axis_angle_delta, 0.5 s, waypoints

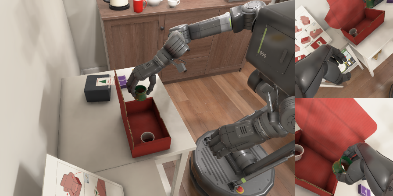R 599 -64 920, 21 1 -98, 98 5 21, 45, tips 14 15 124, 21 74 125, 4 75 126, -13 68 122, -27 71 109. L 411 240 916, -4 -17 -99, -97 26 0, 34, tips 15 -22 125, 21 -72 126, 4 -72 126, -12 -72 122, -27 -74 109. Base. Camera 736 518 1444, -20 -71 -68, -96 27 0

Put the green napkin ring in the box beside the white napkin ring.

right position: 1.1 9.9 -3.4; rotation: 0.08 -0.03 -1.00 2.7; gripper: 3.0; thumb: 0.0 1.7 -0.3; index: -0.1 -0.9 -0.1; middle: 0.0 -0.7 -0.1; ring: 0.0 0.0 0.0; little: 0.0 0.0 0.0
left position: 0.0 0.1 0.0; rotation: 0.75 -0.57 -0.35 0.1; gripper: 3.5; thumb: 0.0 0.0 0.0; index: 0.0 0.0 0.0; ring: 0.0 0.0 0.0; little: 0.0 -0.1 0.0
base: 0.0 -0.1 0.0
